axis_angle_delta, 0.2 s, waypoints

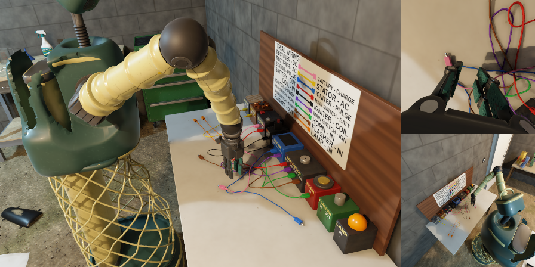R 567 -281 71, 1 1 -100, 94 35 1, 34. Base. Camera 355 -1246 850, 8 86 -51, 99 -14 -9

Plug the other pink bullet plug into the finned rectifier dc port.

position: -2.7 -1.6 -1.0; rotation: -0.02 0.00 1.00 15.2
base: 0.1 0.0 0.0
